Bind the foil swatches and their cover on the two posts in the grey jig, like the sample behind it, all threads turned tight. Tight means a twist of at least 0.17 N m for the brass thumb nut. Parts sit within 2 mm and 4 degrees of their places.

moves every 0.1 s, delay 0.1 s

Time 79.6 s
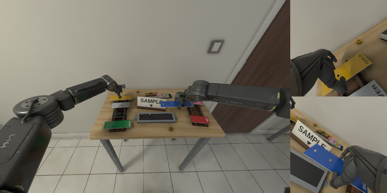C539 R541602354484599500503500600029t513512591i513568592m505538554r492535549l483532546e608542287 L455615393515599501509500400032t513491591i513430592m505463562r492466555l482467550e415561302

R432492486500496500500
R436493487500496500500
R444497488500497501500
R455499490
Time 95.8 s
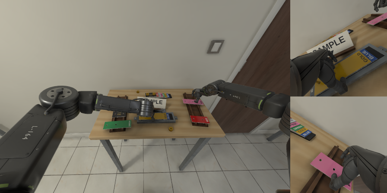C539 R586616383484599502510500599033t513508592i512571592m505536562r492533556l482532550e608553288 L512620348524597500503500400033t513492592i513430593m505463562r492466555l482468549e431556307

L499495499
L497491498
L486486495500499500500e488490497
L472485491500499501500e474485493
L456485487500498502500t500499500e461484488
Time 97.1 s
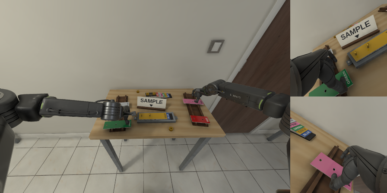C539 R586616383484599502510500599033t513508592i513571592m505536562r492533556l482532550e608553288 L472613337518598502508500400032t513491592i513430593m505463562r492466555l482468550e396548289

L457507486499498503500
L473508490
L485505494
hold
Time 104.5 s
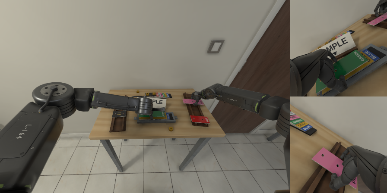C539 R587622382485599502511500599033t513508592i513571592m505536562r492533556l482532550e607555289 L510617348521598501502501400029t513488591i513432591m505462554r492465549l483468545e430552307

R499500499 L500503499
L499505499
L499506499
L499507499
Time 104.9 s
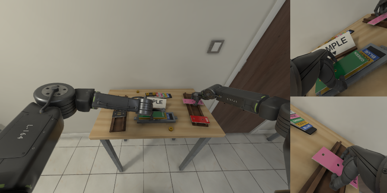C539 R587623382485599502511500599033t513508592i513571592m505536562r492533556l482532550e607555289 L510618348521598501502501400029t513488591i513432591m505462554r492465549l483468545e430553307

L499507499
L499506499
L499504499
hold
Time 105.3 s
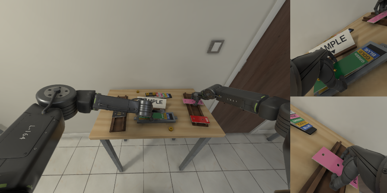C539 R587623383485599502511500599033t513508592i513571592m505536562r492533556l482532550e607555289 L510620348521598501502501400029t513488591i513432591m505462554r492465549l483468545e430555307

hold
hold
hold
Rt500505499i501495500 Lt500498500i500503500
Lt501500500i500501500
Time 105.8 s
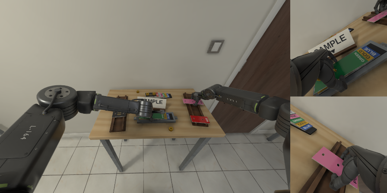C539 R587623383485599502511500599033t513508592i513570592m505536562r492533556l482532550e607555289 L510621348521598501502501400029t513488591i513432591m505462554r492465549l483468545e430555307

Lt499501500i500499500
Rt500501500i500499499r500500499 Lt499502500i500498501
Rt500503500i500497499m500500497r500500498l501500498 Li500497501
Rr500500497 Lt500503501i500499501m500501504r500500502l500500502
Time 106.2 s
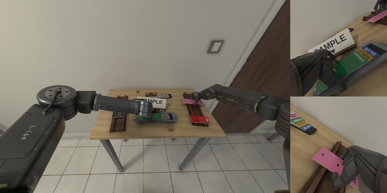C539 R587623383485599502511500599030t513510591i513568592m505536562r492533555l482532550e607555289 L510621348521598501502501400031t512490591i513431592m505462554r492465549l483468545e430555307

Rt500504499i501496499 Lm500500505
Rt500506499i501494499m500500497r500500498l501500498 Lm500500505r500502503l500500502
Rr500500498 Lm500500503r500502503
Rt500505499m500500497r500500498l500500498 Lm500500503l500500501
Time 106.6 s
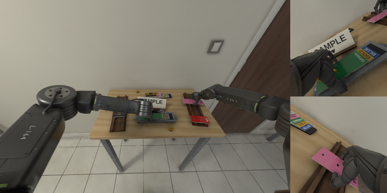C539 R587623383485599502511500599028t513511591i513568591m505537558r492533553l483533548e607555289 L510620348521598501502501400033t513492592i513430593m505463558r492466552l482468547e430555307

Rm500500497r500500498l500500498 Lm500500504l500500501
Rr500500498 Lr500499501
Lm500500504
Lm500500504r500499501l500499501
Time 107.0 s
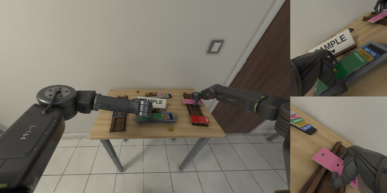C539 R587623383485599502511500599028t513511591i513568591m505537555r492533550l482533545e607555289 L510620348521598501502501400033t513492592i513430593m505464560r492467554l482468548e430555307

Lm500499504
Rt500504499i500496499m500501499r500501499 Lm500499504
Lm500499504
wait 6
Lm499498504
hold
hold
R499496500 L499498500
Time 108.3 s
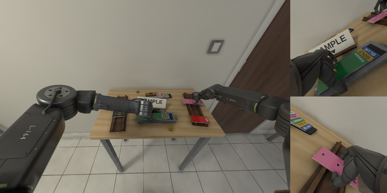C539 R587623383485599502511500599029t514512591i513568591m505538554r492534549l482533545e607555289 L510620348521598502502501400033t513492592i513430593m505464561r492466554l482467549e430555307

R498491499 L497493501
R489483496 L486485506e489488497
R477474490 L473477512500499500500e480482494
R462467483500499500500 L456471518500498501500m501501498l500500501
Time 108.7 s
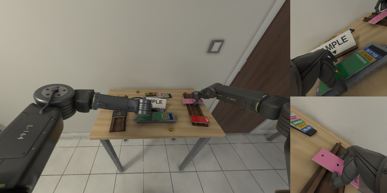C539 R585620382485599502511500599029t514512591i513568591m505538554r492534549l482533545e607554288 L508618349521598501502501400033t513492592i513430593m505462565r492466554l482467549e429554306

R451463478500498500500e501477497 L444472524r500500501
R444464475499497500500 L436478528499498502500
R440467473499496500500 L432485531499497502500
R436474472499496500500 L430493532499497502500e465496483
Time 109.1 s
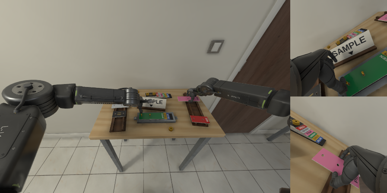C539 R571610376485599501509500600029t514512591i513568591m505538554r492534549l482533545e609548287 L492610357519598501504500400033t513492592i513430593m505463563r492466555l482467550e419548303

R434482470500496500500 L430499532500497502500e469500484
R432489470500496500500 L431506531500497502500e473503485
R431494470 L434512529500497502500
R431499470500497500500 L443518525500497502500
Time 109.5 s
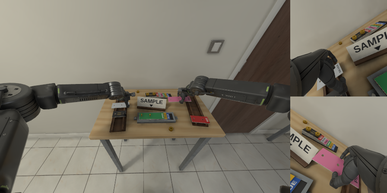C539 R549604367485599501504500600029t514512591i513568591m505538554r492534549l482533545e605542289 L469610368517598501507500400033t513492592i513430593m506463562r492466555l482467550e406548296

R431502470500496500500e473493522 L454521520
R432507469 L471517512
R433510470500496501500 L485509506
R435514470499496501500
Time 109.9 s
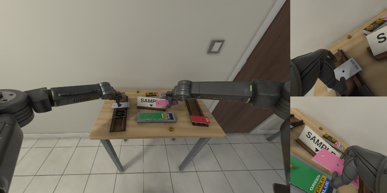C539 R530605359486599500502500600028t514512591i513568591m505538554r492534549l482533545e600541294 L458616373516599501509499400033t513492592i513430593m506463562r492466555l482467550e404550295

R439516472500496501500
R448517476
R458517481
R473512487
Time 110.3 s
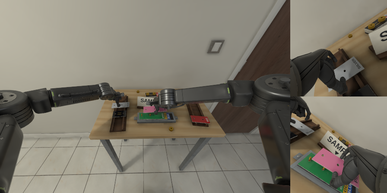C539 R512610351485599500498500600028t514512591i513568591m505538554r492534549l482533545e589542302 L457616373516599501509500400033t513492592i513430593m506463562r492466555l482467550e403551295

R486507492
hold
hold
hold
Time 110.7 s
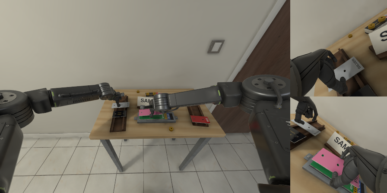C539 R507613348485599500498500600028t514512591i513568591m505538554r492534549l482533545e584544304 L457616373516599501509500400033t513492592i513430593m506463562r492466555l482467550e403551295

hold
hold
hold
R502500500
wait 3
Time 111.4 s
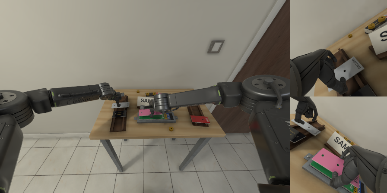C539 R507613348485599500498500600028t514512591i513568591m505538554r492534549l482533545e584544304 L457616373516599501509500400033t513492592i513430593m506463562r492466555l482467550e403551295

hold
R501500499500500501500 L501501499
R501502498500499504500 L501503499
R501504498500499507500 L501505499500499501500
R501505497500499508500 L501505498
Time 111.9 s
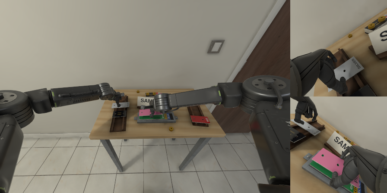C539 R507613348483599499497500600028t514512591i513568591m505538554r492534549l482533545e585545304 L457617373516599501509500400033t513492592i513430593m506463562r492466555l482467550e404551295

R501505498500500508500 L501506498
R501506498 L501506498
R501505499 L501507498
R501505500 L500507499
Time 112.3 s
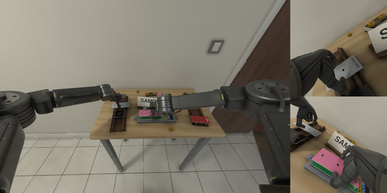C539 R507615348476597499497500600028t514512591i513568591m505538554r492534549l482533545e587548303 L457618373515599501510500401033t513492592i513430593m506463562r492466555l482467550e404552295

R500503500 L500507499
R499502499 L500506499
R499501498 L501506498
R500501497 L501506498
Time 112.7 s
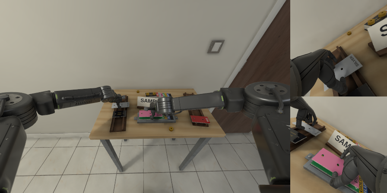C539 R507616348475597499497500600028t514512591i513568591m505538554r492534549l482533545e588549303 L457621373515599501510500401033t513492592i513430593m506463562r492466555l482467550e404554295

R501501498e500498500 L501505498
R502502499
R501503500
R500504499 L500500499
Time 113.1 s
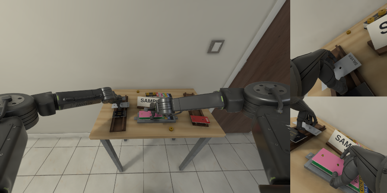C539 R507617348475597499497500600028t514512591i513568591m505538554r492534549l482533545e588549303 L457623373515599501510500401033t513492592i513430593m506463562r492466555l482467550e404554296

R500506499
R500507499
R500507499
R500507499
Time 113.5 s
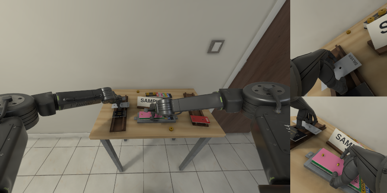C539 R507619348475597499497500600028t514512591i513568591m505538554r492534549l482533545e587550303 L457623373515599501510500401033t513492592i513430593m506463562r492466555l482467550e404554296

R500506499
hold
hold
hold
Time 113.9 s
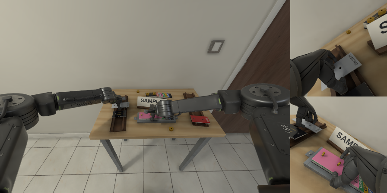C539 R507621348475597499497500600028t514512591i513568591m505538554r492534549l482533545e587551304 L457623373515599501510500401033t513492592i513430593m506463562r492466555l482467550e404554296

hold
Rt500503499i501497499l500499500 Lt501497499i500502499
Rt500501500i500499500l500499500 Lt501495499i500504499
Rt500499500i500501500l500501500
Rt499498500l500501500 Lt500499500i500501500
Rt500497500i500502502 Lt499497500i500503499m500500498r500500498l500499498
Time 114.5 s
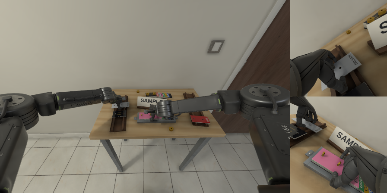C539 R507621348475597499497500600029t513511591i513569591m505538554r492534549l482533545e587551304 L457623373515599501510500401030t513490591i513432592m506463562r492466555l482467550e404554296

Rt500497501m500500501r500500501l500500501 Lm500500497l501500498
Rt500498501i500501501m500499504r500500502 Li501504499r500500497l501500498
Rm500500505l500500503 Lt500494499i501506499m500500497l501500498
Rm500500505r500500502 Lm500500497r500500498
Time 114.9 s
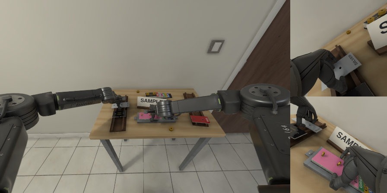C539 R507621348475597499497500600032t513509592i513570593m505537556r492534551l482533546e587551304 L457623373515599501510500401029t513489591i513432591m506463560r492466553l482467548e404554296

Rm500500504l500500503 Lr500500498l500500498
Rr500500502 Lm500500497r500500498l500500498
Rm500500502 Lr500500498
Rm500500501r500500502l501500501 Lm500500498r500499498
hold
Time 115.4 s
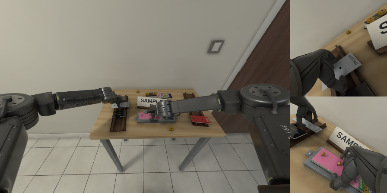C539 R507621348475597499497500600033t513509592i513570593m505537562r492534554l482533550e587551304 L457622373515599501510500401029t513489591i513433591m506463555r492466550l482467545e404554296

Rr500500502
hold
Lm500499499r499499499l500499499
Ll501501500
Ll501501500
hold
Ll501500501
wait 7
R500499499 L500500499
R500495499 L500496499
R503491499 L501491499
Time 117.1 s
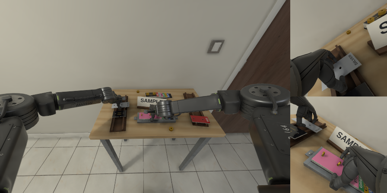C539 R507621348475597499497500600033t513509592i513570593m505537562r492534555l482533550e587551304 L457622373515599501510500401029t513489591i513433591m506462554r491464549l483467545e404554296

R514488498 L504479497e500486499
R529488497 L509467494
R546490495500501499500 L519456489501501500500
R559492495500502498500 L530452484500502500500
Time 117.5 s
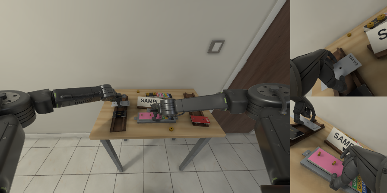C539 R514617348475597499497500600033t513509592i513570593m505537562r492534555l482533550e593549300 L459615372515599502510500401029t513489591i513433591m506462554r491464549l483467545e404550295

R565494494500503497500 L542460477500502500500
R568495494500503497500e544495462 L552472473500502500500e519483509
R568496494500504497500e541496459 L558485469500502500500e526488514
R569496494500504497500e539497457 L562494468500503500500e531492516
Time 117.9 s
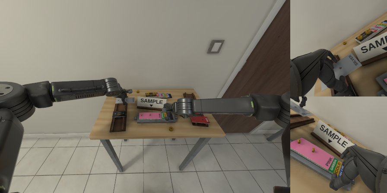C539 R532616347478597500500500600033t513509592i513570593m505537562r492534555l482533550e604548292 L471605366515599501508500400029t513489591i513433591m506462554r491464549l483467545e406545296

R569496494500504497500 L563501467e534497517
R568495494499504497500 L562506467500503500500e539501518
R568495494499504497500e531511452 L559513468e539504517
R567495494499504497500 L554518471500502500500
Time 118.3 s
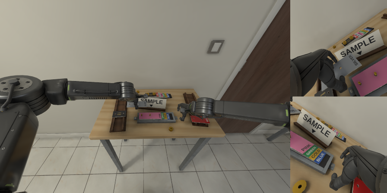C539 R556615345481598501505500600033t513509592i513570593m505537562r492534555l482533550e618548274 L492606355515599501506500400029t513489591i513433591m506462554r491464549l483467545e419543302

R566496494500504497500 L545521476
R563497495 L535522480500502499500
R554501495500503498500 L522516487
R543505496500503498500
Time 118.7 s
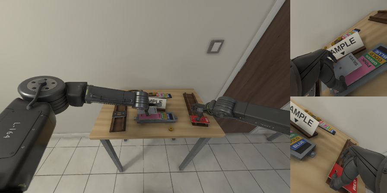C539 R573614344482598501508500600033t513509592i513570593m505537562r492534555l482533550e623552263 L504612349515599501504500400029t513489591i513433591m506462554r491464549l483467545e427546306

R527505497500502498500
R514504498
hold
hold
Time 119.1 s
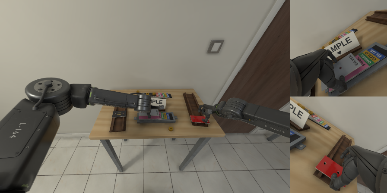C539 R582616344484599502510500600033t513509592i513570593m505537562r492534555l482533550e626554257 L506613348515599501503500400029t513489591i513433591m506462554r491464549l483467545e429548306

R500499499
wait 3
R498498499 L498499499
hold
L498499499
hold
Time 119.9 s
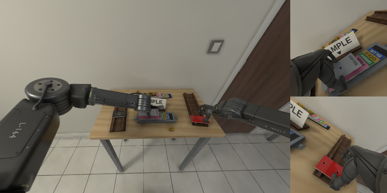C539 R582615344484599502510500600033t513509592i513570593m505537562r492534555l482533550e626554257 L506613348516599501503500400029t513489591i513433591m506462554r491464549l483467545e429548306

hold
R498500499 L498501499
R498502499 L498503499499500498500
R498504498 L498505499499501497500
R498505498 L499506499
R499505498 L499506499
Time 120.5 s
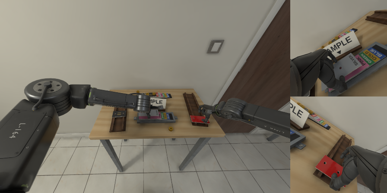C539 R582616344484599502510500600033t513509592i513570593m505537562r492534555l482533550e626554257 L506614348517599500503499400029t513489591i513433591m506462554r491464549l483467545e428549306

R499506498 L499505499500500499500
R499506498500501500500 L499503500
R498506498 L499502499
R498506498
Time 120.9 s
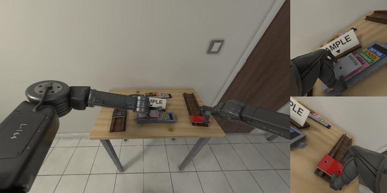C539 R582618343484599502510500599033t513509592i513570593m505537562r492534555l482533550e626554258 L506616349518598500503499400029t513489591i513433591m506462554r491464549l483467545e427550306

R498506498 L499502498
R499506499
R499506499 L500502499
R499506499 L500502499
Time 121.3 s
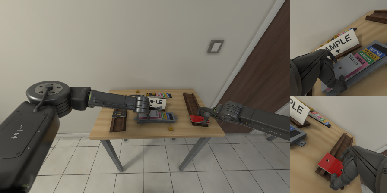C539 R582621343484599502511500599033t513509592i513570593m505537562r492534555l482533550e625555258 L506617348518598500503499400029t513489591i513433591m506462554r491464549l483467545e427551306

R499506498 L499503499
R499505499 L499504499
R499504499 L498505499
L499505499
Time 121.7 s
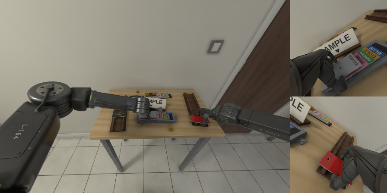C539 R582623343484599502511500599033t513509592i513570593m505537562r492534555l482533550e625555259 L506618348518598500503499400029t513489591i513433591m506462554r491464549l483467545e428552306

L499506499
L499506499
L499499499
hold
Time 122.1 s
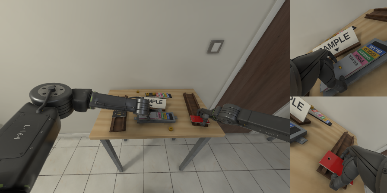C539 R582623343484599502511500599033t513509592i513570593m505537562r492534555l482533550e625555259 L506620348518598500503499400029t513489591i513433591m506462554r491464549l483467545e428553307

L499494499
hold
hold
hold
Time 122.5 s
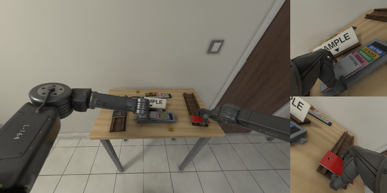C539 R582623343484599502511500599033t513509592i513571593m505537562r492534555l482533550e625555259 L506619348518598500503499400029t513489591i513433591m506462554r491464549l483467545e428552306

Rt500502499i500497499 Lt500496499i500504499
Rt500505499i500495499 Lt500499500i500501500
Lt500501500i500499500
Rt500501500i500499500 Lt499502500
R499499499t500503500i501497499m500500498r500500498l500500498 Lt500503500i500497500
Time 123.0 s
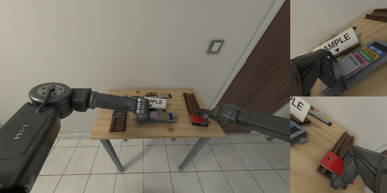C539 R582623343484599502511500599030t513510591i513569592m505537562r492534555l482533550e625555259 L506619348518598500503499400030t513489591i513432592m506462554r491464549l483467545e428552306

Rm500500497 Lt500503501i500497501m500501503r500500501l500500501
Rt500505499i501495499r500500497 Lt500501501m500501506l500500503
Rt500506499i500494499m500500497l501500498 Lm500501506r501502503l500500502
Rr500500498 Lm500500505r500502503
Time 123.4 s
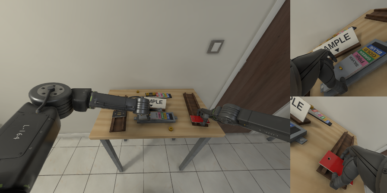C539 R582623343484599502511500599029t513511591i513568591m505537559r492534553l482533548e625555259 L506619349518598500503499400033t512492592i513429592m506463558r491465550l482468547e428552306

Rm500500497r500500498l500500498 Lr500501502l500500502
Rr500500498l500500498 Lm500500502r500500502
Rm500500498r500500498
Lr500500502l500500501
Ri501495499m500501498r499501499l501499500 Lr500500502
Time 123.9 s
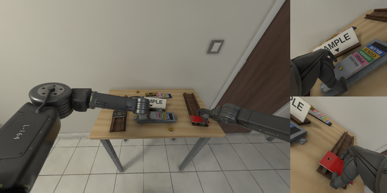C539 R582623343484599502511500599029t513511591i513568591m505537555r492534550l483533545e625555259 L506619349518598500503499400033t512492592i513429592m506463562r492466554l482468549e428552307

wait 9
R499496499 L499495499
R497492499 L496491499
R486486500 L483488501
R471482501500499500500 L467488502500499500500
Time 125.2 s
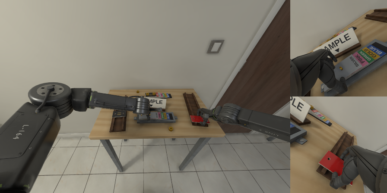C539 R581622343484599501511500599029t513511591i513568591m505538554r491534549l483532545e625555259 L505617348518598500503499400033t512492592i513429592m506463562r492466555l482468550e426551306

R453480502500498500500 L449490504500498500500e459491485
R439481503500497500500 L437493506500497501500e452492480
R431484504500496500500 L429495507e448493475
R427487504500496500500 L427497507500497501500e449495472
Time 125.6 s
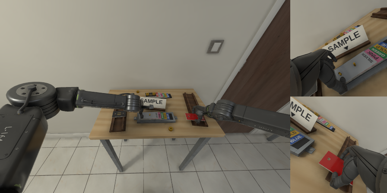C539 R568616344484599501509500600029t513511591i513568591m505538554r491534549l483532545e622552268 L491614350518598500505499400033t512492592i513429592m506463562r492466555l482468550e413549301

R426491504500496500500 L427497506500497501500
R425493503501496500500 L430498506500497501500
R425495503501496500500e457492553 L439502505500497502500
R425496503501496501500e452492551 L451506504
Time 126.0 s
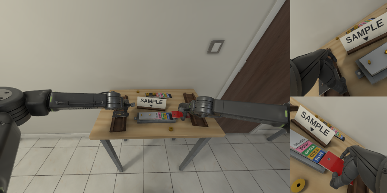C539 R546614345485599500505500600029t513511591i513568591m505538554r491534549l483532545e611549284 L469614352517599501508500400033t512492592i513429592m506463562r492466555l482468550e398548291

R425496504500496501500e448495549 L468507502500498501500
R426496504500496501500e445495545
R428497504500496501500e445498540
R431498503500496500500
